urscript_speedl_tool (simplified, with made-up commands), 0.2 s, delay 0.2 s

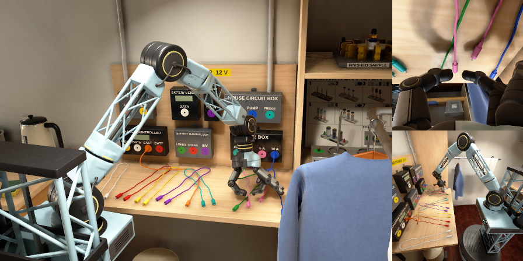R 173 792 1350, 5 96 -28, 98 -10 -17, 18, tips 0 -22 158, 30 125 157, 0 19 160, -30 124 157. Base. Camera 836, -2 35 94, 100 5 0

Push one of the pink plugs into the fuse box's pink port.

speedl(in_tool([0.021, -0.010, 0.065, 0.07, 0.12, 0.04]), a=5)
rq_move(225)
set_thumb([0.000, 0.000, 0.000])
set_index([0.000, 0.000, 0.000])
set_middle([0.000, 0.000, 0.000])
set_ring([0.000, 0.000, 0.000])
set_base([0.000, 0.000, 0.00])
